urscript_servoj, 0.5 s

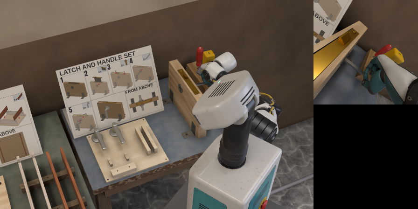R joints 13 53 66 42 -51 15, 440 -670 115, 0 0 -100, 86 -51 0, 0, tips 17 40 107, 19 52 108, 7 44 74, -10 40 66, -21 39 59. Torso joints 401. Base. Camera -276 672 1498, 42 -57 -71, -81 -59 0
servoj([0.2234, 0.9259, 1.1460, 0.7414, -0.8860, 0.2536])
rq_move(255)
set_thumb([0.017, 0.040, 0.107])
set_index([0.019, 0.052, 0.108])
set_middle([0.007, 0.044, 0.074])
set_ring([-0.010, 0.040, 0.066])
set_little([-0.021, 0.039, 0.059])
set_torso([0.401])
set_base([0.000, 0.000, 0.0000])

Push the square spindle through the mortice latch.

servoj([0.1902, 0.9383, 1.1801, 0.7514, -0.8824, 0.2733])
set_thumb([0.018, 0.042, 0.105])
set_index([0.020, 0.049, 0.106])
set_middle([0.007, 0.044, 0.069])
set_ring([-0.010, 0.040, 0.061])
set_little([-0.021, 0.040, 0.056])
set_base([0.000, 0.000, 0.0001])
